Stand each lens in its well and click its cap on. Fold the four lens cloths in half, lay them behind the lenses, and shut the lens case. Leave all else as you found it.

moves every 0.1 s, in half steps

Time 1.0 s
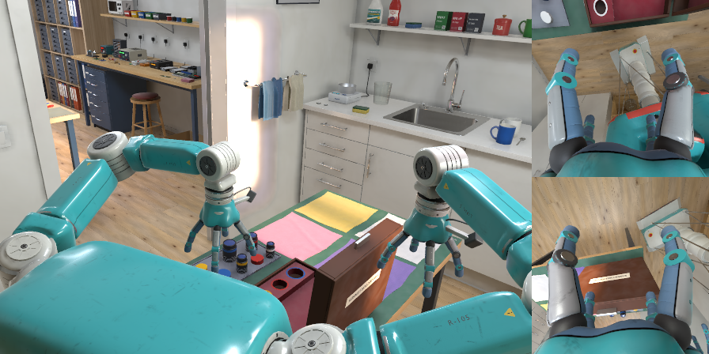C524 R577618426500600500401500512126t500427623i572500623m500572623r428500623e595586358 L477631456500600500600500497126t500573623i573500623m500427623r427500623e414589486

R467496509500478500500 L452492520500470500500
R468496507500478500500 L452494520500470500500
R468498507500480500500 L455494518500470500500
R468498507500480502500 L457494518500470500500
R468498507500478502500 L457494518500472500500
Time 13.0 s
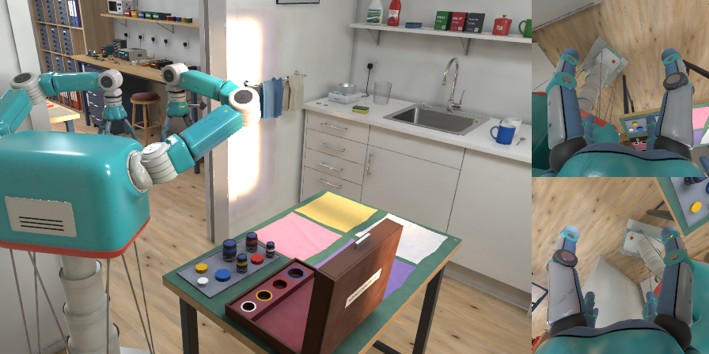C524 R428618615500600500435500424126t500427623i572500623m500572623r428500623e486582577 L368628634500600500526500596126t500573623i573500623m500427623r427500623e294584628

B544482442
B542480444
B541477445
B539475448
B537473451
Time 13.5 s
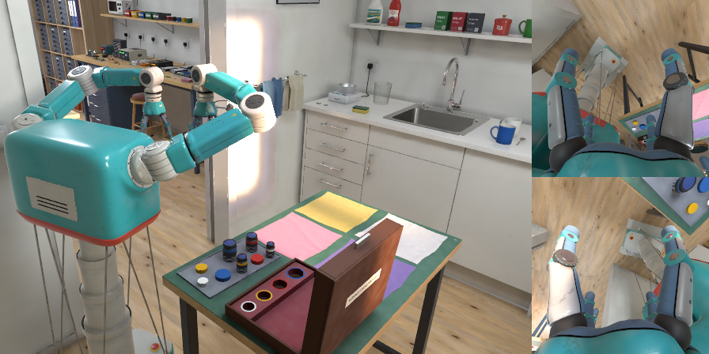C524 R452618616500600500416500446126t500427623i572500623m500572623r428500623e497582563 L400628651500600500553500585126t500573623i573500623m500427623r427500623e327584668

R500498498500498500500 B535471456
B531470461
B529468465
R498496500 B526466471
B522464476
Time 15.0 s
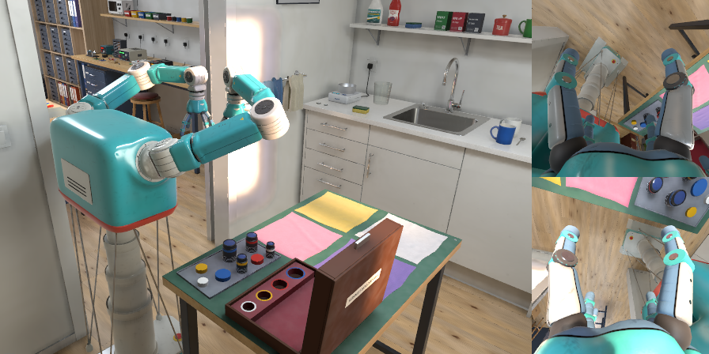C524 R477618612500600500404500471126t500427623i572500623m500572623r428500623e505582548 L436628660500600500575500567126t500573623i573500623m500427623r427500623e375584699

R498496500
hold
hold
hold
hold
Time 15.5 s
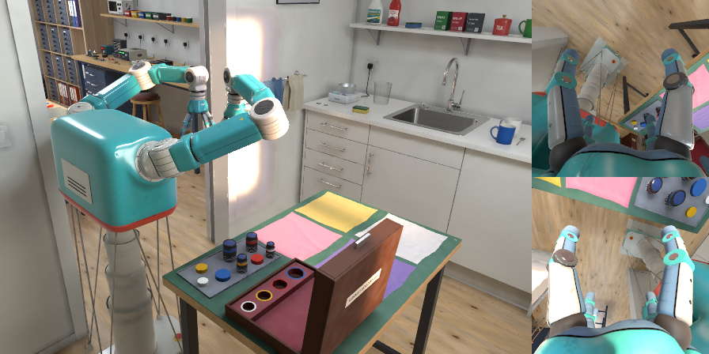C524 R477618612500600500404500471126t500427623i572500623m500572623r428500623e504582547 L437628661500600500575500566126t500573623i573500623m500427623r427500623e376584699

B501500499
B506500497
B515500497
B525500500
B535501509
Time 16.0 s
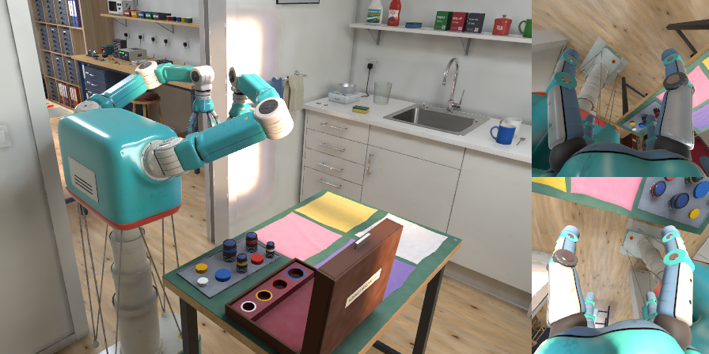C524 R483618616500600500404500473126t500427623i572500623m500572623r428500623e508582550 L443628665500600500576500565126t500573623i573500623m500427623r427500623e382584703

B543501509
B550502509
B557502509
B562502507
B565503505
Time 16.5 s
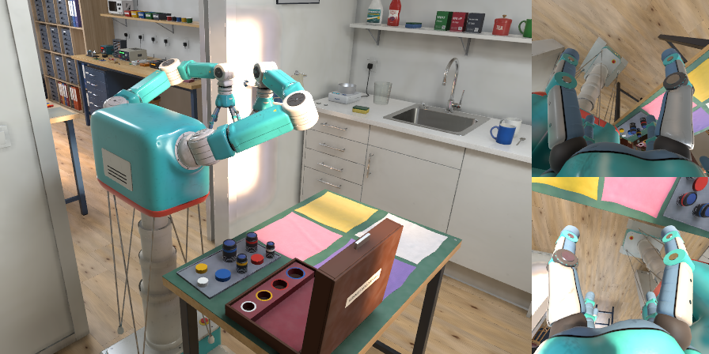C524 R504618640500600500404500472126t500427623i572500623m500572623r428500623e529582571 L464628688500600500575500566126t500573623i573500623m500427623r427500623e401584724

B566503504
B568503500
B567503498
B565503497
B559503495
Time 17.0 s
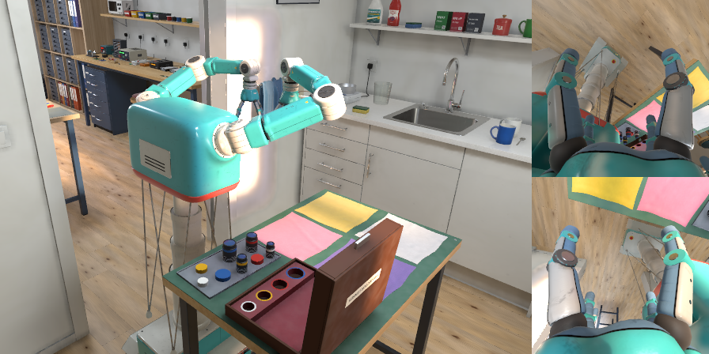C524 R526618665500600500405500470126t500427623i572500623m500572623r428500623e554582600 L485628713500600500574500567126t500573623i573500623m500427623r427500623e424584750

B553502493
B546502493
B538502493
B530502493
B520502491
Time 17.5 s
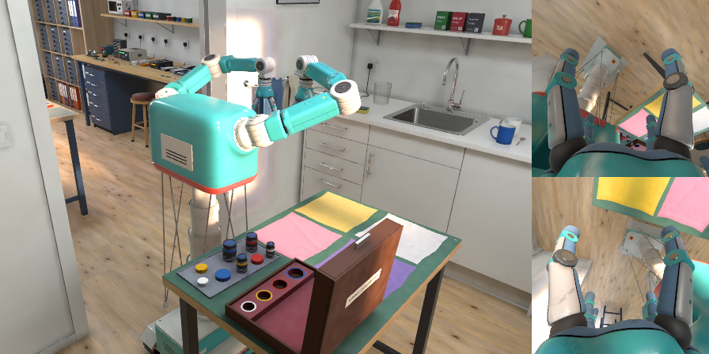C524 R542618684500600500405500470126t500427623i572500623m500572623r428500623e570582618 L501628731500600499574501568126t500573623i573500623m500427623r427500623e439584767

B510502491
B503502491
B501501491
B501501487
B502501481
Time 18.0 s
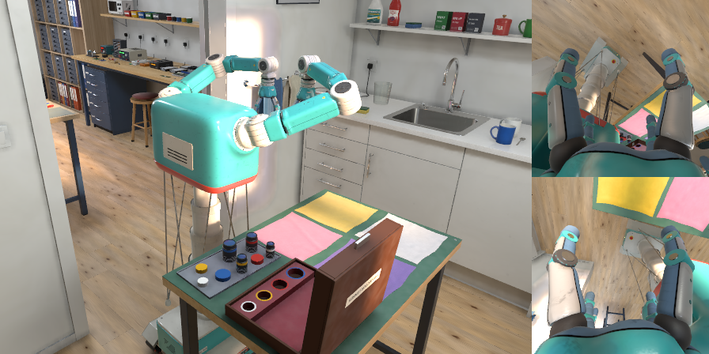C524 R544618681500600500404500473126t500427623i572500623m500572623r428500623e571582616 L505628730500600500576500565126t500573623i573500623m500427623r427500623e444584770

B502500475
B503499469
B504498465
R500498498 L500498498 B506497460
B507495454
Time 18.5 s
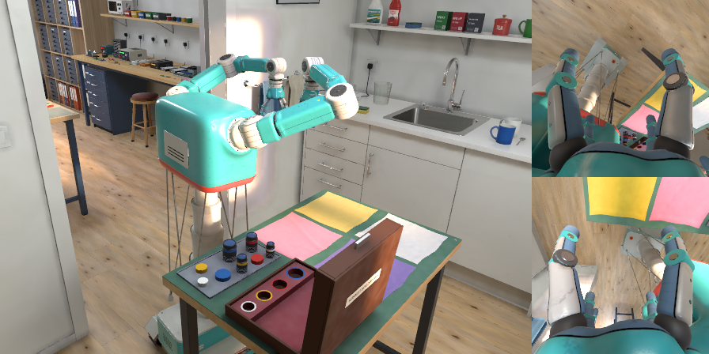C524 R547618670500600500401500486126t500427623i572500623m500572623r428500623e566582604 L514628724500600500584500554126t500573623i573500623m500427623r427500623e458584771

B507494449
B507492448
B508490446
L502498500 B509488446
B510486444
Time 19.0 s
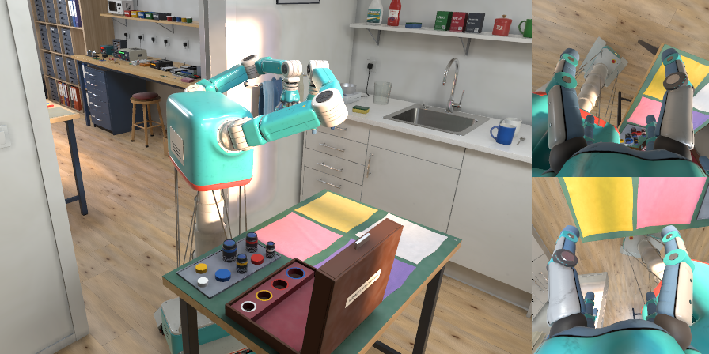C524 R549618650500600500400500510126t500427623i572500623m500572623r428500623e552582581 L531628710500600500594500533126t500573623i573500623m500427623r427500623e486584769

R500498498 B511483441
L499498498 B512481439
B513478442
B514476441
B514474440
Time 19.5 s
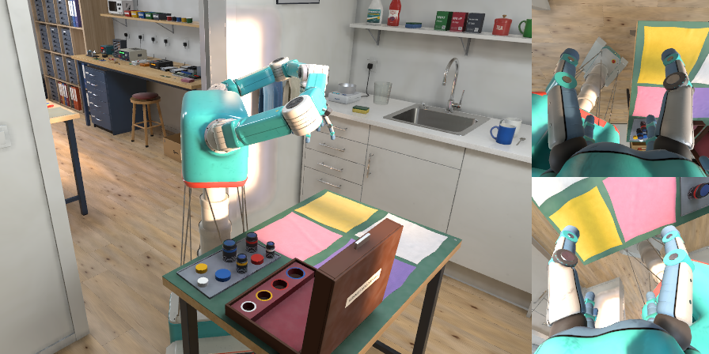C524 R546618624500600500408500539126t500427623i572500623m500572623r428500623e529582558 L546628687500600500600500504126t500573623i573500623m500427623r427500623e520584757

B514471439
B515469438
B515466438
B514464436
L500498498 B514462437
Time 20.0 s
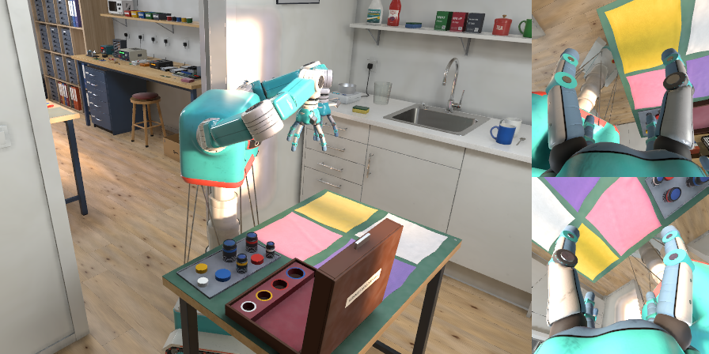C524 R537618600500600500425500566126t500427623i572500623m500572623r428500623e500582543 L556628660500600500596500472126t500573623i573500623m500427623r427500623e553584734

B513459439
B513456440
B513454440
B512451441
R500498498 B511449444
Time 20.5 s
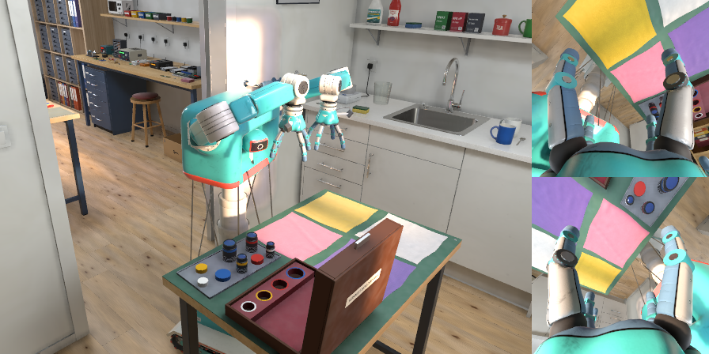C524 R522618580500600500448500585126t500427623i572500623m500572623r428500623e469582536 L559628631500600500583500445126t500573623i573500623m500427623r427500623e579584702

B510446448
B510443451
B509441453
B508439456
B507436460
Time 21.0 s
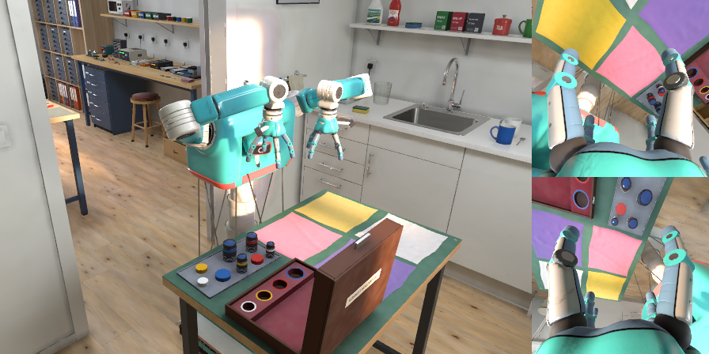C524 R506618566500600500472500596126t500427623i572500623m500572623r428500623e443582538 L555628606500600500566500425126t500573623i573500623m500427623r427500623e592584670

B506434465
B506432470
B505430474
B505428479
B507427485
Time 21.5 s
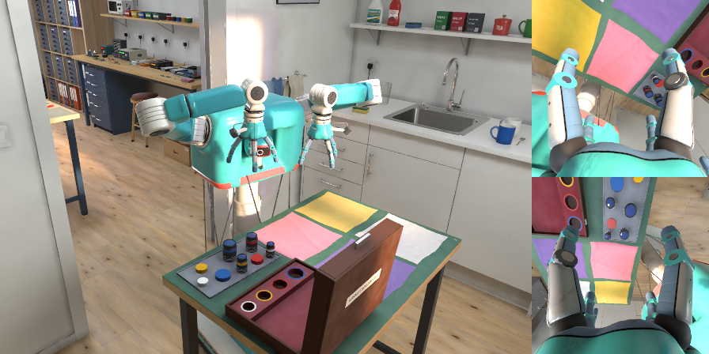C524 R492618561500600500489500599126t500427623i572500623m500572623r428500623e425582545 L547628591500600500552500414126t500573623i573500623m500427623r427500623e596584645

B509425490
B509424495
B509423500
B508423506
B507422512
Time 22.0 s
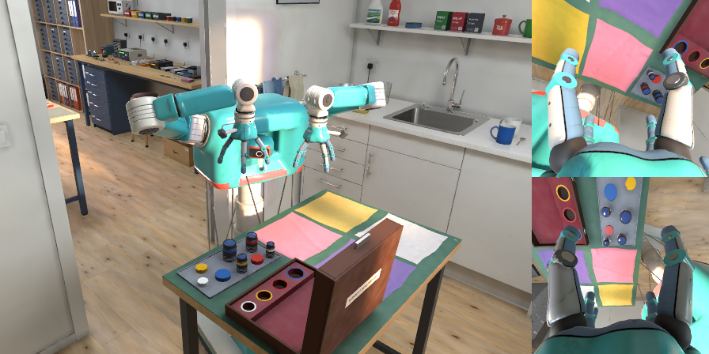C524 R488618558500600500496500600126t500427623i572500623m500572623r428500623e417582549 L545628585500600500546500411126t500573623i573500623m500427623r427500623e596584634

hold
hold
hold
hold
hold
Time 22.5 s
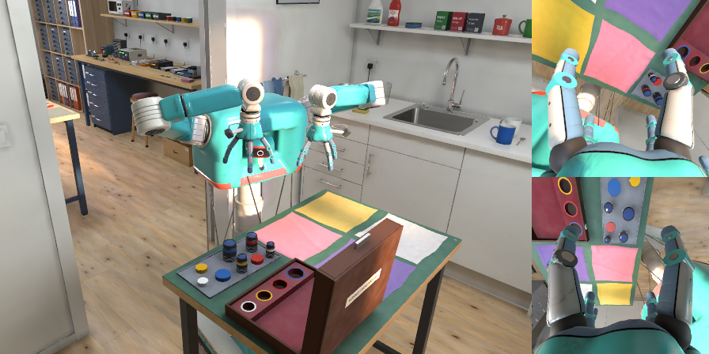C524 R489618559500600500495500600126t500427623i572500623m500572623r428500623e421582546 L545628587500600500547500412126t500573623i573500623m500427623r427500623e597584639

hold
hold
hold
hold
hold
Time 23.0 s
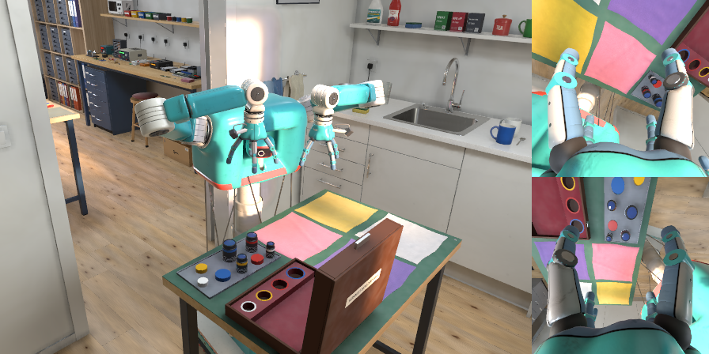C524 R494618559500600500490500599126t500427623i572500623m500572623r428500623e424582544 L549628589499600500551500414126t500573623i573500623m500427623r427500623e597584641

R498516489t500504500i496500500m500496500r504500500 L496496501 B501500499
R506538475500498500500t500512500i488500500m500488500r512500500
R521556464500496500500 L504500501
R522566466500492500500t500510499i490500499m500490499r510500499 L506496508500496500500
R517576461500494500500t500507499i490500499m500490499r510500499
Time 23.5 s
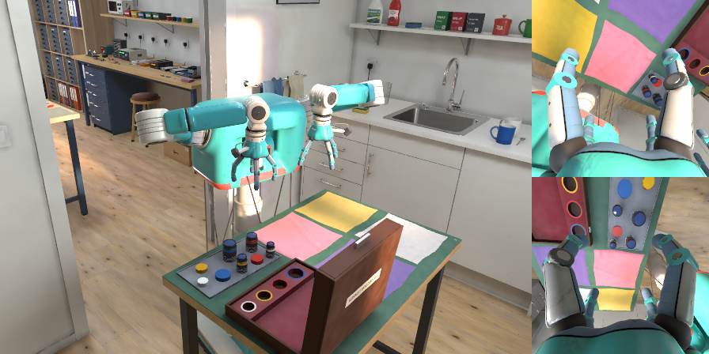C524 R496632551500600500487499599105t500441623i559500623m500559623r441500623e424588542 L548628589500600500552500414126t500573623i573500623m500427623r427500623e597584641

R513578464t500506500i489500500m500489500r511500500
R504576474t500505500i488500500m500488500r512500500
R499576479t500506500i487500500m500487500r513500500 L495496503498502500500
R494580480t500507500i488500500m500488500r512500500 L496496499
R492582482t500508500i489500500m500489500r511500500 L497498497
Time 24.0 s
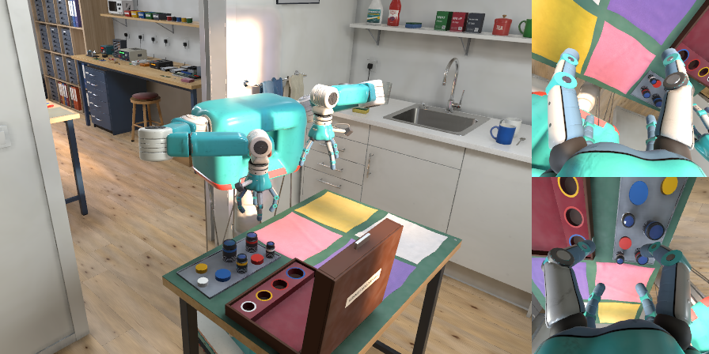C524 R498654543500600500486500599078t500450623i542500623m500542623r458500623e426599538 L549628589500600500552500414126t500573623i573500623m500427623r427500623e598584641

R493584488t500508500i495500500m500495500r505500500
R496580493t500508500i495500500m500495500r505500500e497532495
R497562495t500510500
R497542497t500506500i488500498m500488498r512500498
R498520500t500502500i499500500m500499500r501500500
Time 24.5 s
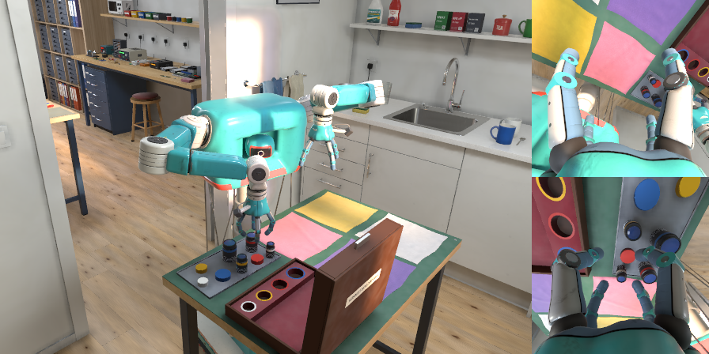C524 R497672540500600500486500599057t500462623i532500623m500532623r467500623e425608537 L549628588500600500552500414126t500573623i573500623m500427623r427500623e597584641

Rt500505499i494500499m500494499r506500499
Rt500502500i504500501m500504501r496500501
hold
hold
R498498501
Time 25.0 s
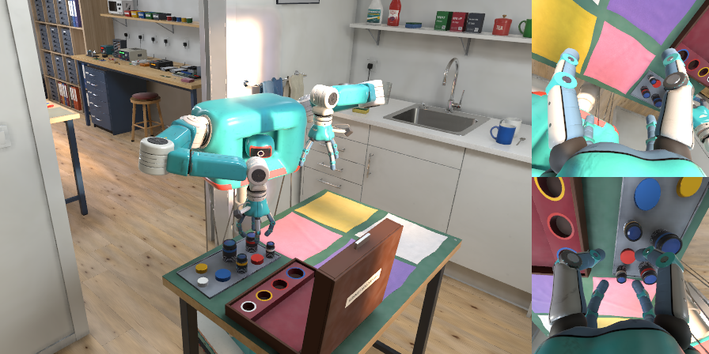C524 R498672540500600500486500599057t500464623i535500623m500535623r465500623e425608537 L549628588500600500552500414126t500573623i573500623m500427623r427500623e597584641

hold
hold
hold
R488504499500502500500
R476514496500506500500
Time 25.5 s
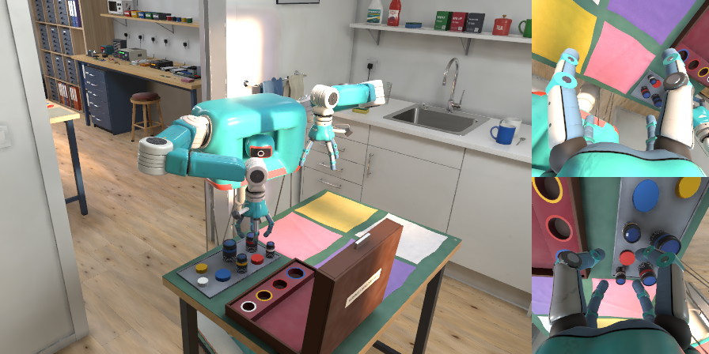C524 R496673540500600500487500599058t500464623i535500623m500535623r465500623e424608537 L549628588500600500552500414126t500573623i573500623m500427623r427500623e597584641

R466524494500508500500
R462532495500508500500
R468536497500508500500
R474538498500506500500
R484540498
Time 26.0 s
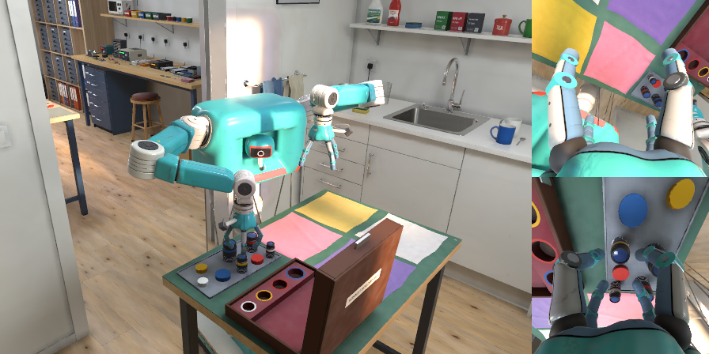C524 R488684539500600500494500600058t500464623i535500623m500535623r465500623e417612538 L549628588500600500552500414126t500573623i573500623m500427623r427500623e597584641

R492542500498502500500
R496544501
R500544502
R500536502
R500524502
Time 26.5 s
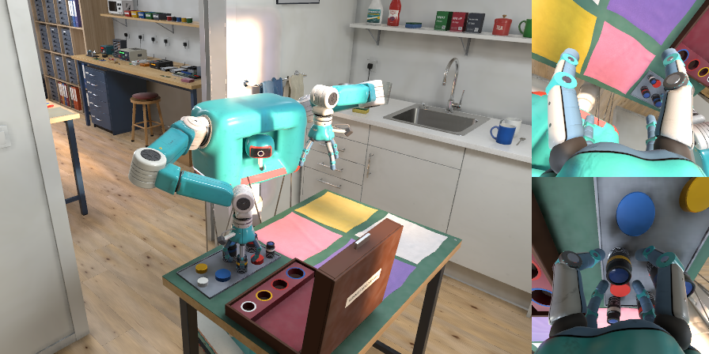C524 R487695538500600500494500600058t500464623i535500623m500535623r465500623e418618538 L549628588500600500552500414126t500573623i573500623m500427623r427500623e597584641

R500510502
hold
hold
R500498500t500504500i495500500m500495500r504500500
Rt500505500r505500500
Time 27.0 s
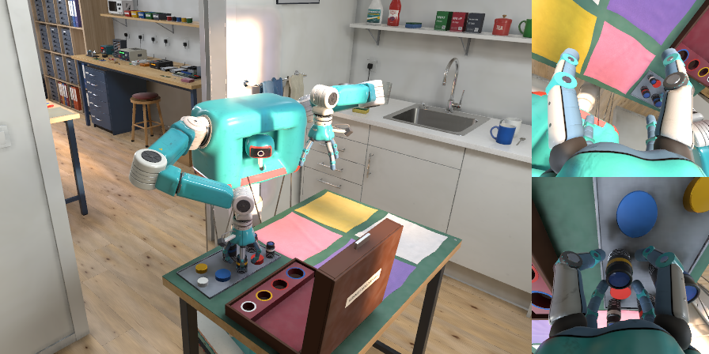C524 R487696538500600500494500600054t500466623i534500623m500534623r466500623e418619538 L549628588500600500552500414126t500573623i573500623m500427623r427500623e597584641

R500498500i495500500m500495500r505500500
Rt500505500i495500500m500495500r505500500
Rt500505500i495500500m500495500r505500500
Ri495500500m500495500r505500500
Rt500505500i495500500m500495500r505500500
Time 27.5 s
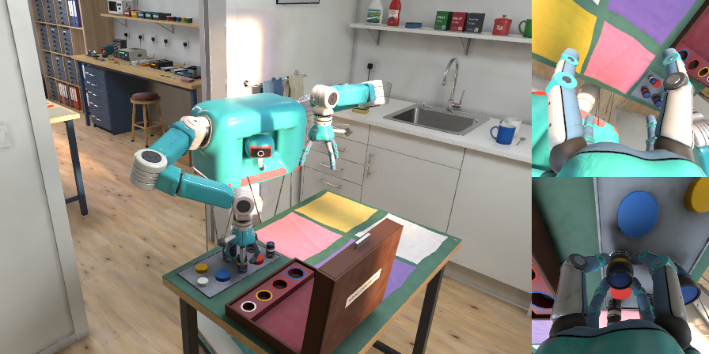C524 R488696538500600500494500600040t500473623i526500623m500526623r473500623e418619538 L549628588500600500552500414126t500573623i573500623m500427623r427500623e597584641

Rt500504500i495500500m500495500r505500500
Rt500505500i495500500m500495500r505500500
Rt500505500i494500500m500494500r505500500
Rt500501500i498500500m500499500r501500500
Rt500506498i490500496m500490496r510500496
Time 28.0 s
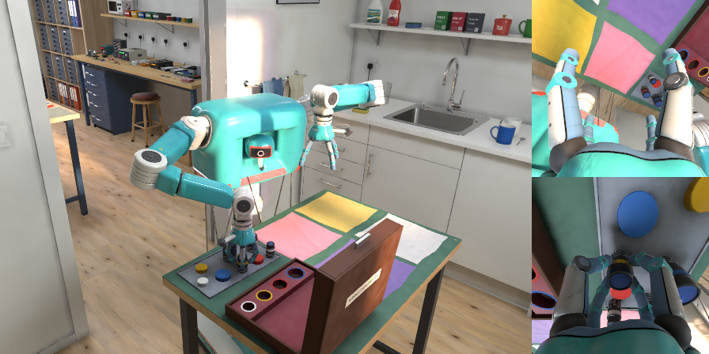C524 R488696538500600500494500600033t500476624i523500624m500523624r477500624e418619538 L549628588500600500552500414126t500573623i573500623m500427623r427500623e597584641

R500494502t500512494i481500491m500482491r518500491
R500482502t500516492i476500487m500476487r524500487
R500466500r523500488
R503450495
R507442489m500478489e500468500
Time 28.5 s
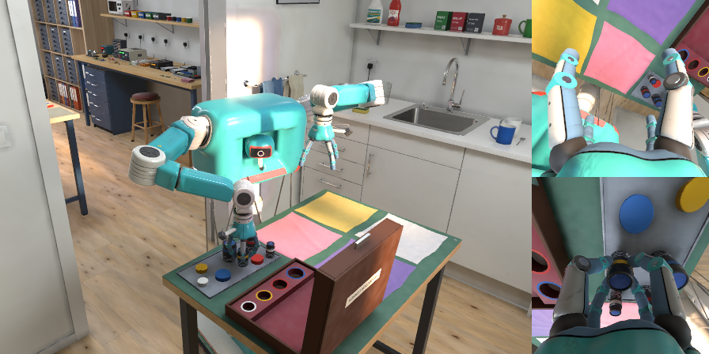C524 R488689537500600500494501600030t500478623i522500623m500521623r478500623e418616538 L549628588500600500552500414126t500573623i573500623m500427623r427500623e597584641

R514444477e507468497
R521452462
R523470456
R524486452
R523496446 L498496501
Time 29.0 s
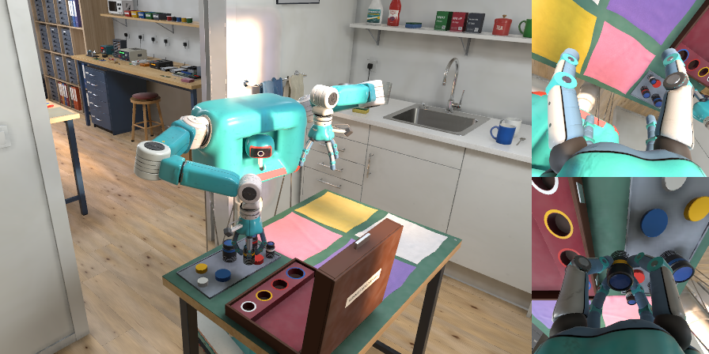C524 R494680526500600500494500600030t500478623i522500623m500521623r478500623e422612537 L549628588500600500552500414126t500573623i573500623m500427623r427500623e597584641

R524498442
R525498438
R523496438
R524496442
R523498446
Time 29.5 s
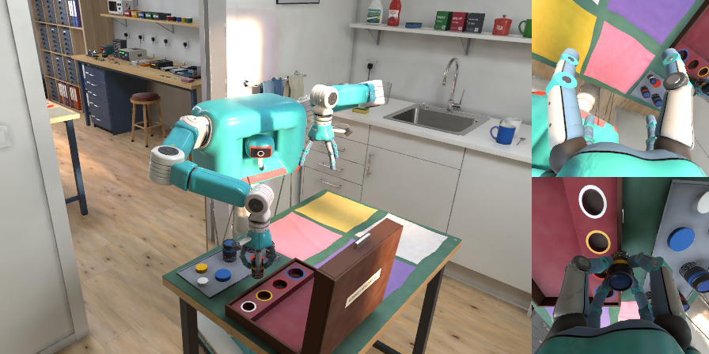C524 R501680509500600500494500600030t500478623i522500623m500521623r478500623e432615536 L548628588500600500552500414126t500573623i573500623m500427623r427500623e597584641

R523508454
R523520462
R517526473
R510522484
R503512495
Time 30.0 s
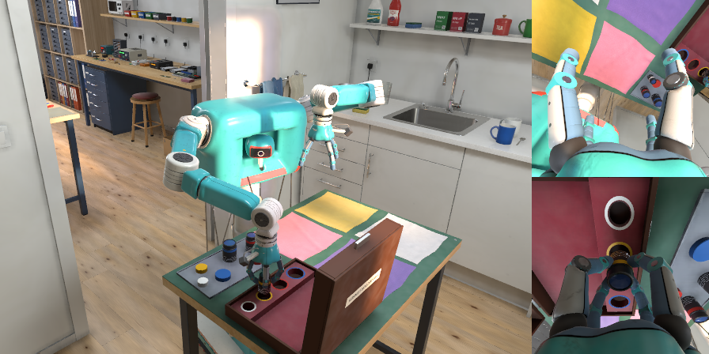C524 R505686501500600500494500600030t500478623i522500623m500521623r478500623e442619536 L548628588500600500551500414126t500573623i573500623m500427623r427500623e597584641

hold
R500496502
hold
hold
hold
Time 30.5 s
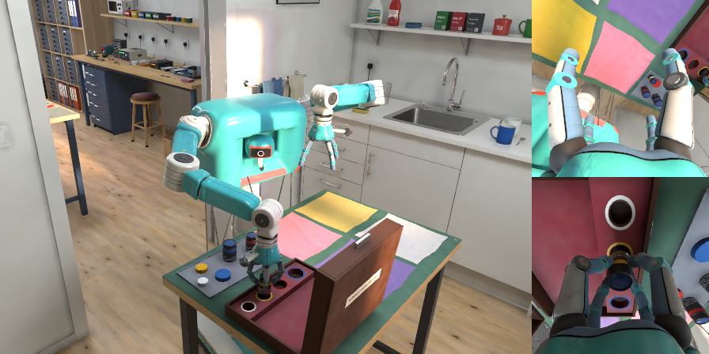C524 R506687501500600500494500600030t500478623i522500623m500521623r478500623e443620536 L548628588500600500551500414126t500573623i573500623m500427623r427500623e597584641

hold
R498498500
R496502499
R496506499
R498508500
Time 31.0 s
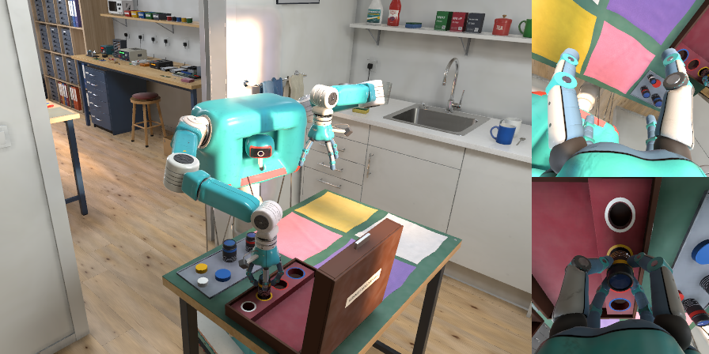C524 R505688501500600500494500600030t500478623i522500623m500521623r478500623e443620536 L548628588500600500551500414126t500573623i573500623m500427623r427500623e597584641

R500508500
R500508502
R498508501
R498508501
R500508502
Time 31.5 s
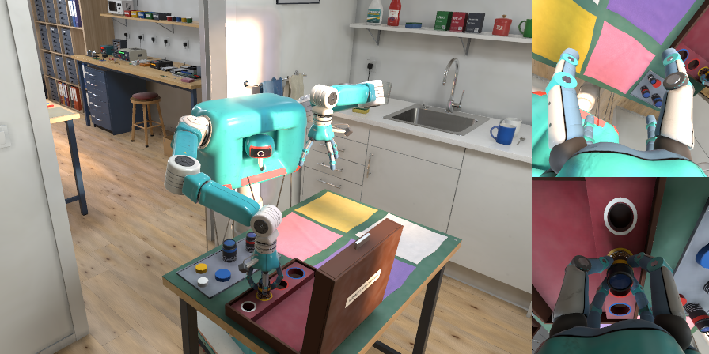C524 R505691501500600500494500600030t500478623i522500623m500521623r478500623e443622536 L548628588500600500551500414126t500573623i573500623m500427623r427500623e597584641

R500508502
R500508502
R500506502
R500506502
R500508502
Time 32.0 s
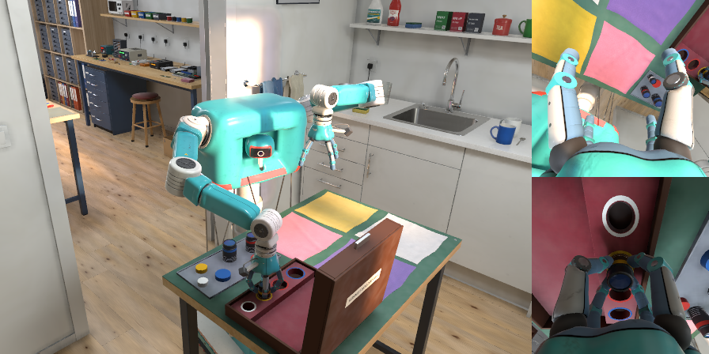C524 R505694501500600500494500600030t500478623i522500623m500521623r478500623e444624536 L548628588500600500551500414126t500573623i573500623m500427623r427500623e597584641

R500508502
R498508501
R498508501
R500496502
hold
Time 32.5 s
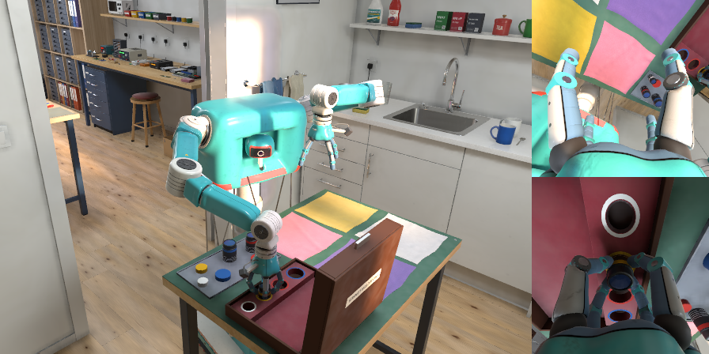C524 R506695501500600500494500600030t500478623i522500623m500521623r478500623e444624536 L548628588500600500551500414126t500573623i573500623m500427623r427500623e597584641

hold
R498496501
hold
hold
Rt500511495i484500493m500484493r516500493
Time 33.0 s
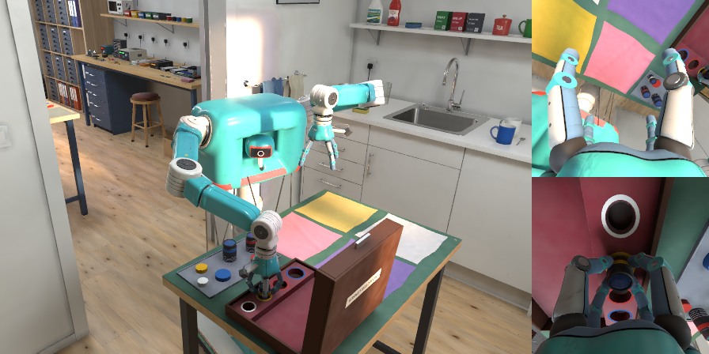C524 R505695501500600500494500600030t500478623i522500623m500521623r478500623e444624536 L548628588500600500551500414126t500573623i573500623m500427623r427500623e597584641

Rt500503499i495500499m500495499r505500499
Rt500499500i501500500m500501500r499500500
Rt500498500i502500500m500502500r498500500
Rt500497499i503500499m500503499r497500499
Rt500496500i505500500m500505500r496500500
Rt500487500i513500500m500514500r487500500
Rt500486500i515500500m500516500r485500500
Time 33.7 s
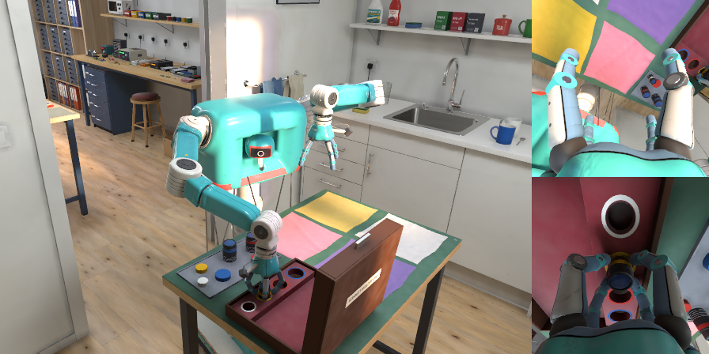C524 R505695501500600500494500600039t500473623i526500623m500526623r474500623e444624536 L548628588500600500551500414126t500573623i573500623m500427623r427500623e597584641

R500498502t500489500
Rm500507500r493500500
hold
hold
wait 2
R500478502
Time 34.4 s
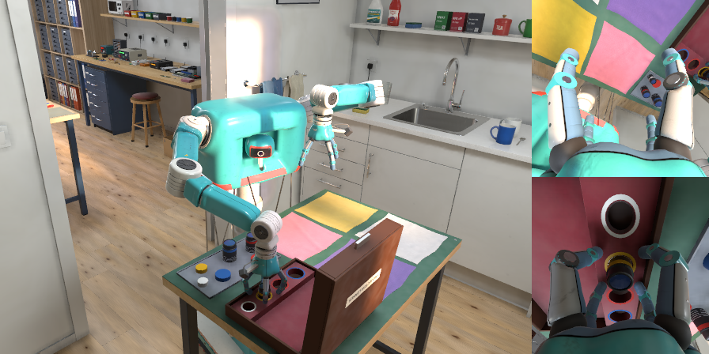C524 R505695501500600500494500600066t500460623i540500623m500540623r460500623e444624536 L548628588500600500551500414126t500573623i573500623m500427623r427500623e597584641

R500458502
R498444501
R497444505
R489452522
R478462542502500500500
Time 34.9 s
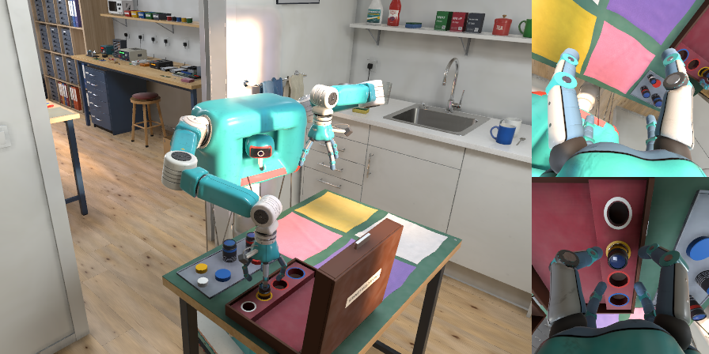C524 R505684502500600500494500600066t500460623i540500623m500540623r460500623e440618536 L548628588500600500551500414126t500573623i573500623m500427623r427500623e597584641

R465472560
R462480567
R464490567
R467496562
R467496562
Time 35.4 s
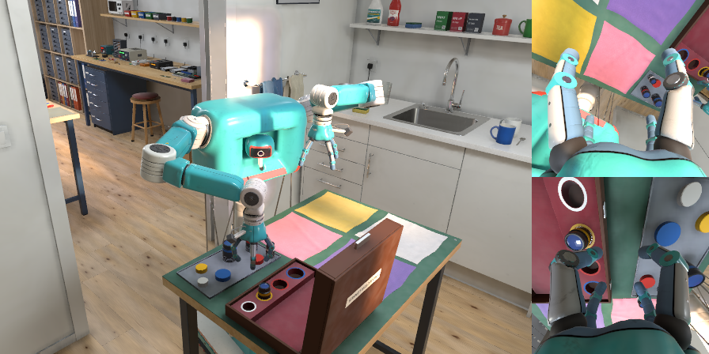C524 R496679518500600500494500600066t500460623i540500623m500540623r460500623e425613536 L548628588500600500551500414126t500573623i573500623m500427623r427500623e597584641

R467496562
R464498564
R465498562
R467496560
R467496560
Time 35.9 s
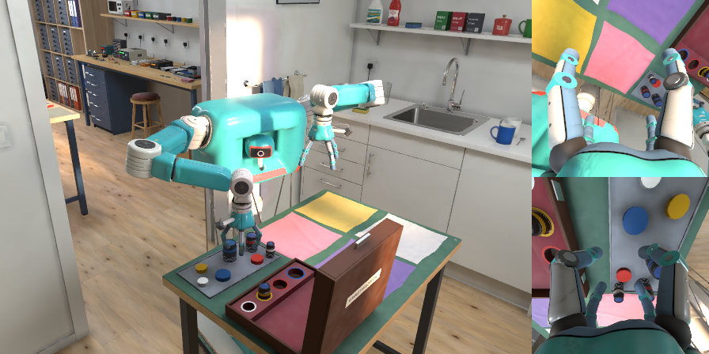C524 R487679534500600500494500600066t500460623i540500623m500540623r460500623e415611539 L548628588500600500551500414126t500573623i573500623m500427623r427500623e597584641

R467500562
R467506562e477490509
R467518560
R471530555
R479542538
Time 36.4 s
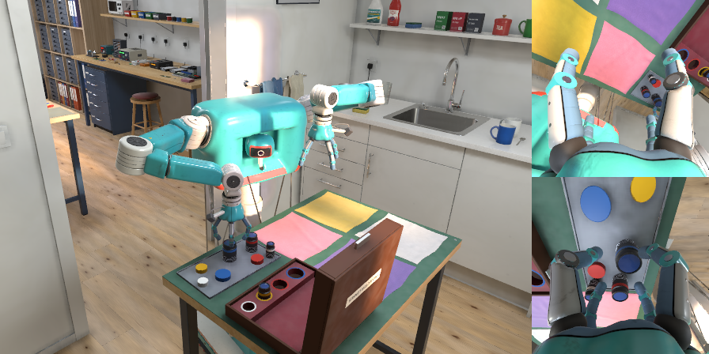C524 R478682550500600500494500600066t500460623i540500623m500540623r460500623e408610541 L548628588500600500551500414126t500573623i573500623m500427623r427500623e597584641

R490548516
R497544505
R500534502
R500518500
hold
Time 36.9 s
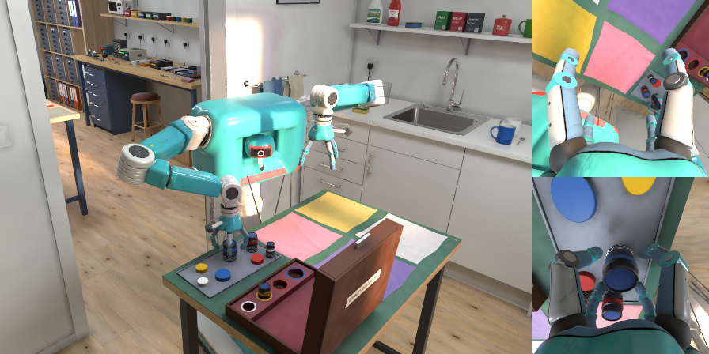C524 R476694554500600500494500600066t500460623i540500623m500540623r460500623e409616541 L548628588500600500551500414126t500573623i573500623m500427623r427500623e597584641

hold
hold
Rt500504500i495500500m500495500r505500500
hold
Rt500504500i495500500m500495500r505500500
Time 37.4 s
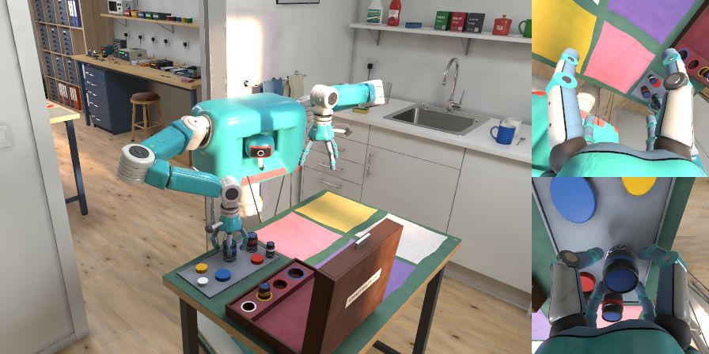C524 R476694554500600500494500600063t500462623i539500623m500539623r462500623e409617541 L548628588500600500551500414126t500573623i573500623m500427623r427500623e597584641

Rt500504500i495500500m500495500r505500500
Rt500504500i495500500m500495500r505500500
Rt500504500i495500500m500495500r505500500
Rt500504500i495500500m500495500r505500500
Rt500504500i495500500m500495500r505500500
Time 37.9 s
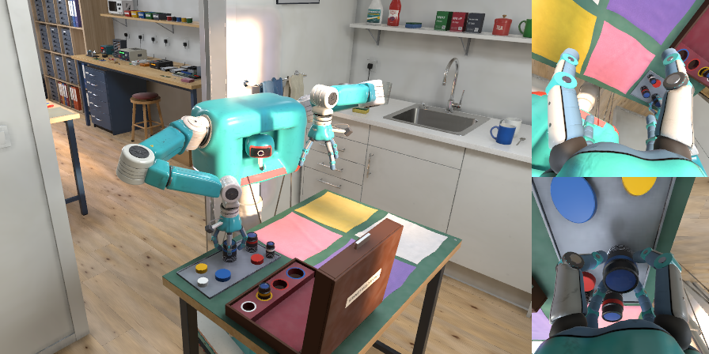C524 R476694554500600500494500600050t500468623i532500623m500531623r469500623e409616541 L548628588500600500551500414126t500573623i573500623m500427623r427500623e597584641

Rt500504500i495500500m500495500r505500500
Rt500504501i499500500m500499500r501500500
Rt500503499i494500498m500494498r506500498
Rt500509497i485500495m500485495r515500495
R500498502t500514494i477500490m500476490r523500490
